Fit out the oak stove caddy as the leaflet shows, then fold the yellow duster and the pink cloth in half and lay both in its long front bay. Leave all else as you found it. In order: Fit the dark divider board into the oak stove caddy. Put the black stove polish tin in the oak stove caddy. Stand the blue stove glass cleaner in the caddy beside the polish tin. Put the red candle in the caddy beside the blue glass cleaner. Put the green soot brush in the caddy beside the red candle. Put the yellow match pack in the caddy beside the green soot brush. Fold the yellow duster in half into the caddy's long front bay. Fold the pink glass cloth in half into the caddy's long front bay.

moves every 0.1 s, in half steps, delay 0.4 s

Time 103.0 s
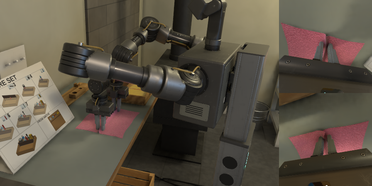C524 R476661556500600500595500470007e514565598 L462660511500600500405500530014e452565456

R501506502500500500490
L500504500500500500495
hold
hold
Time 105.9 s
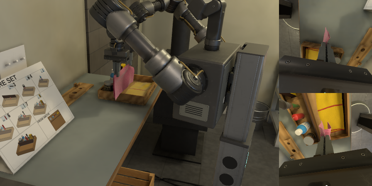C524 R491615606500600501596500471002e547532633 L477615560500600499404500529002e474531499

R531500593 L529502594
R524500572 L524502572
R516500547 L513502546
R505498522502498499500 L504502520502498499500
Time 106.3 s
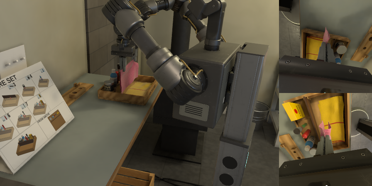C524 R497615626500600500596500472002e557532643 L484615580500600499404500529002e483533518

L499500504
hold
hold
hold
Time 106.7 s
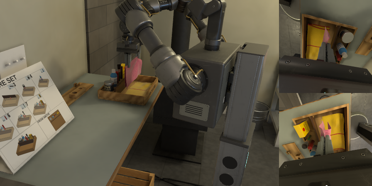C524 R503615642500600500596500472002e564533649 L489615596500600499404500529002e493537533

R503500501
hold
hold
hold
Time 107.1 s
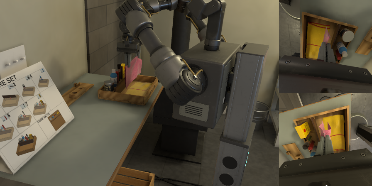C524 R502615642500600501596500473002e564533649 L489615596500600500404500528002e493537533

hold
hold
hold
R491510503 L490510501
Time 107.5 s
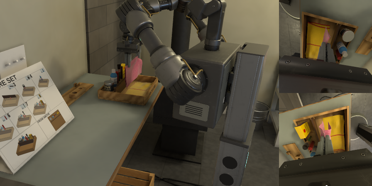C524 R502615642500600500596500473002e564533649 L489615596500600500404500528002e493537533

R479522507 L480522504
R464540512 L465540509
R458552514 L460552511
R472556509 L471558508501498502500
R494554502 L494556502
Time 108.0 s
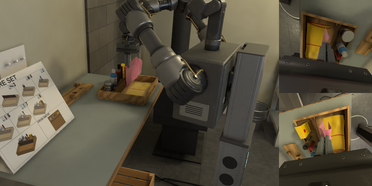C524 R502616642500600500596500473002e564534649 L488616596500600500404500528002e493537533

R523550492e509520522 L523550492
R542548488 L544546486
R552546485501500502500 L551546483e487514498
R552546485e529528537 L549546484
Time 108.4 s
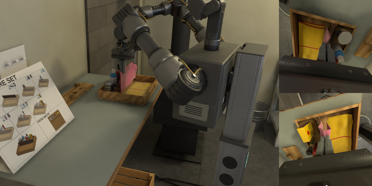C524 R495626644501600500596500473002e556540649 L481626598500600500404500527002e489544535

R550546486e526538540 L549548484
R550546486 L551546483
R550546486 L551546483
R552546485 L551546483
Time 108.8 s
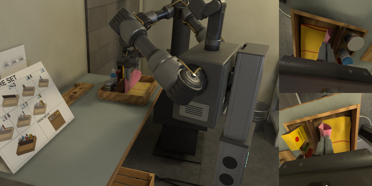C524 R503635642499600501596501473002e559544654 L489635596499600500404499527002e486548535

R552546485 L551548483
R550546486 L547546484
R540538489 L540538487
R531528492 L530528490
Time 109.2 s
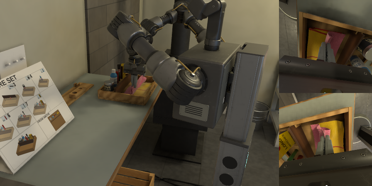C524 R512644639499600501596501473002e564550661 L499644593499600500404499527002e484552536

R517516494 L516514492
L507506496
hold
hold
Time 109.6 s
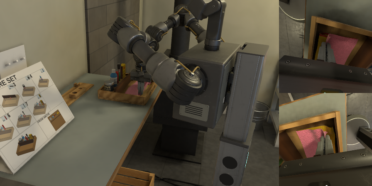C524 R522653636499600501596501473002e568556666 L508653590499600500404499527002e484558539

hold
R500498500500500500514 L499500498498500501514
hold
R500500500
L500498500
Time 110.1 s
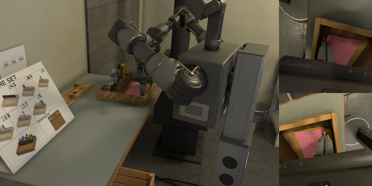C524 R522654636500600501596501473002e568557666 L509654590499600500404499527002e484559540

hold
hold
L500500500
hold
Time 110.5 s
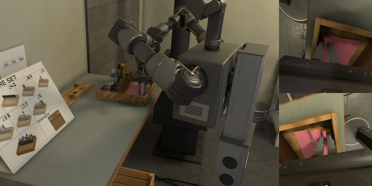C524 R522653636500600501596501473016e568556666 L509654590499600499404499527016e484559540

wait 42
R500492500 L500492500
R500480500 L500480500
R500460500 L500460500
R501442497e517458488 L502442499e510456484
R502428499 L502428499e515446480
R502420499 L501422497
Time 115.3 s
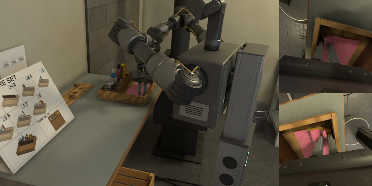C524 R522653636500600501596501473016e568556666 L509654590499600499404499527016e484558540

R505420503500500500524 L502420493500500500524
R509420508 L503420489
R521414518 L504414475
R532406527 L510406459
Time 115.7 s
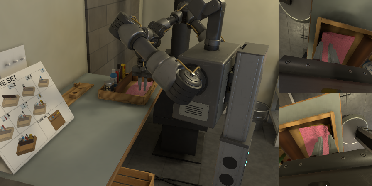C524 R522643636499600501596501473016e572549665 L509644590499600499404499527016e486551538

R539402534e569444479 L515402449e506434441
R540406533e566438470 L516406446e511434439
R533422529e554450472 L513422456e519436443
R523446520 L506446468e522450457
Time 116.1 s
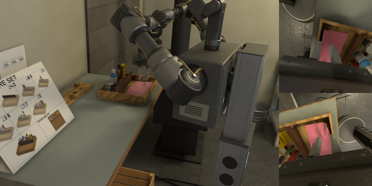C524 R524628638499600501596501473034e579542663 L509628588499600499404499527033e488541532

R513470515 L501470485e515470474
L501488496e507488489
hold
hold
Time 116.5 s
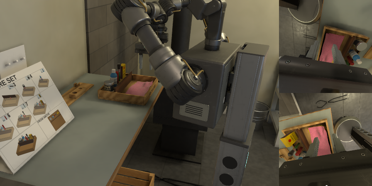C524 R532610644499600500596501473040e592532659 L512610578499600500404499527040e490529521

L499500498
hold
hold
hold
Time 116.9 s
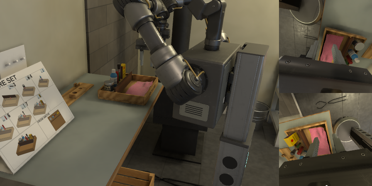C524 R533606646499600500596501473040e595530658 L513606576499600499404499527040e492525517

hold
hold
hold
hold
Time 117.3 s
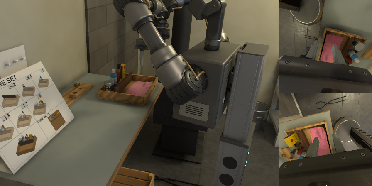C524 R533606646499600501596501473040e595530658 L513606576499600499404499527040e492525517

hold
hold
hold
hold
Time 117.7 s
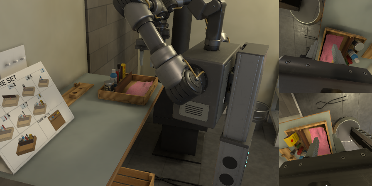C524 R533606646499600501596501473040e595530658 L513606576499600499404499527040e492525517

hold
hold
hold
hold
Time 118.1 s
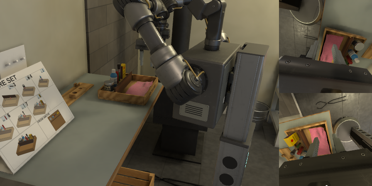C524 R533606646499600501596501473040e595530658 L513606576499600499404499527040e492525517

done
